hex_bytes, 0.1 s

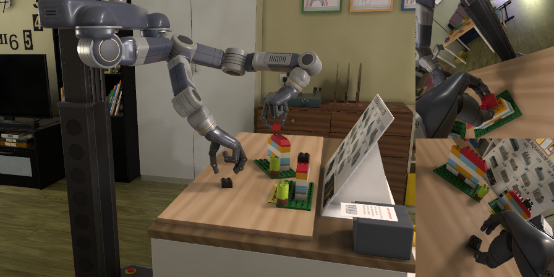R 52 387 1179, 0 100 0, 99 0 11, 43, tips 15 17 124, 23 75 125, 6 75 125, -10 40 66, -22 39 59. L 229 301 1403, 0 100 -1, 98 1 20, 27, tips 15 -25 125, 24 -66 126, 7 -67 125, -11 -43 56, -22 -42 51. Base. Camera 456, 0 24 97, 100 1 0

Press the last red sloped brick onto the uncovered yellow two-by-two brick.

8008008008008008008D3800800800800800800800800800800800800800800800801804804800800800DFE800800800800800800800800800800800800800800800800800800
